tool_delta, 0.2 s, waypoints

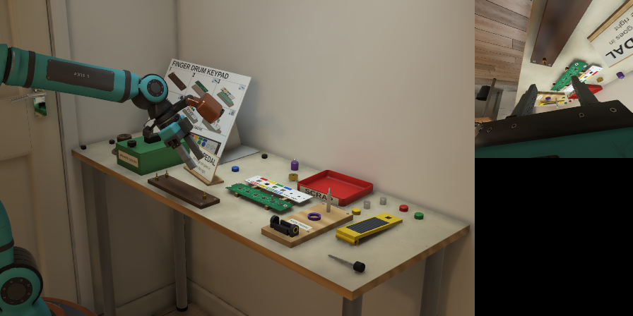R -119 617 1664, 54 83 -12, 22 -1 98, 67. Base. Camera 737, 0 35 94, 100 1 0

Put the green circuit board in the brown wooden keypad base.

R464508524512503518500 B500500500
